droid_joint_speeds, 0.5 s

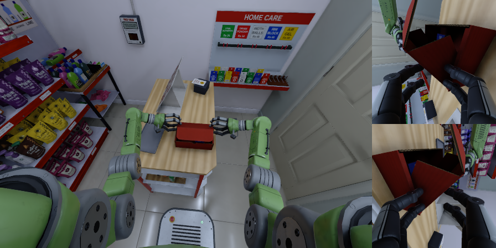R joints 18 10 42 39 105 -117 -51, 597 -122 984, 19 89 -42, 10 41 91, 41, tips 18 -29 146, 18 28 147, -18 28 147, -18 -27 147. L joints 14 10 46 33 103 -114 -54, 601 96 984, 16 -89 -42, -9 41 -91, 40, tips 18 28 147, 18 -28 146, -18 -28 146, -18 28 147. Torso joints 776. Base. Head 5 52. Camera 110 6 1616, 62 5 -79, 8 -100 0

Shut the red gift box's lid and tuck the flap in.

[0.02, 0.02, -0.02, 0.03, 0.02, -0.04, 0.04, 0.62, 0.000, -0.008, 0.000, 0.000, 0.010, 0.000, 0.000, 0.005, 0.000, 0.000, -0.005, 0.000, 0.01, 0.04, -0.09, -0.03, -0.01, 0.04, -0.10, 0.55, 0.000, 0.015, 0.000, 0.000, -0.017, 0.001, 0.000, -0.009, 0.000, 0.000, 0.010, 0.000, 0.000, 0.000, 0.000, 0.000, 0.00, 0.00]
